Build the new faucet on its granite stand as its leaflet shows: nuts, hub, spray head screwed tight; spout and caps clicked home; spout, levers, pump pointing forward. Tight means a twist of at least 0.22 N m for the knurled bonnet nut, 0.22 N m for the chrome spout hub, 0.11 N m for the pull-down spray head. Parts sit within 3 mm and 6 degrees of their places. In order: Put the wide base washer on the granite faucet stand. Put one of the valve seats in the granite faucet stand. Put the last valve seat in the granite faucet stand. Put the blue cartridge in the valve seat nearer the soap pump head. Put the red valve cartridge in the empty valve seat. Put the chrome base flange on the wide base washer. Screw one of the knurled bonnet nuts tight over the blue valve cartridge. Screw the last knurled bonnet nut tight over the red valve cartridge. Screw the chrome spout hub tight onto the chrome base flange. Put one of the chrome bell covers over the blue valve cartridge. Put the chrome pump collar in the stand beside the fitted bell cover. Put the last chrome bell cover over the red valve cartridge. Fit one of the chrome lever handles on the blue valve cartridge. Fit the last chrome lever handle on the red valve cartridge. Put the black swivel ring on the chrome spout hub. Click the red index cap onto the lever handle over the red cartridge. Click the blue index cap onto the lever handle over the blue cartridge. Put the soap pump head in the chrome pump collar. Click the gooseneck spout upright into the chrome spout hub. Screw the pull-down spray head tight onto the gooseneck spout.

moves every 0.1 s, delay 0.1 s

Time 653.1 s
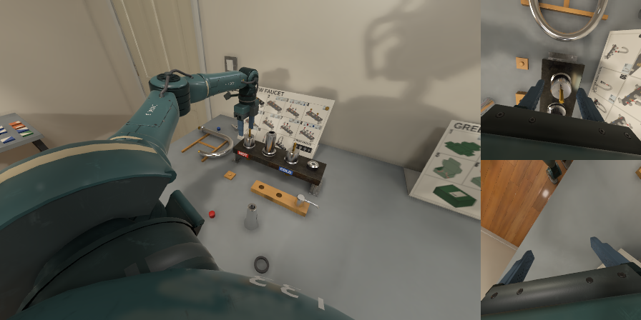C541 R620541237500600501470499595110e604510167 L498597408499600501563500578059e452539349 E547540

L454498515500520500492
L453502510500520500500
L453505503500519500500
L453508497500519501500
L454510492500520500500
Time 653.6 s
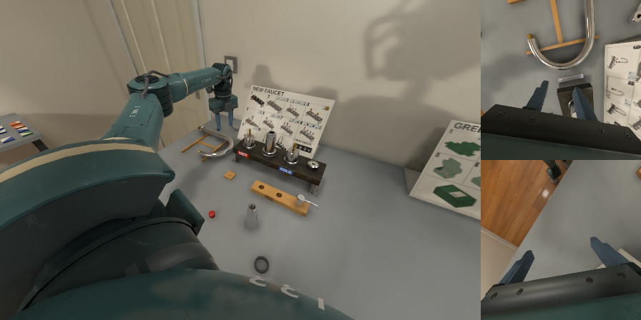C541 R620541237500600501470499595110e604510167 L474596414500600500586500551048e440540347 E547540

L454512487500520500500
L455513484500520500500
L458514482500519500500
L459515480500519500500
L459516479500520501500
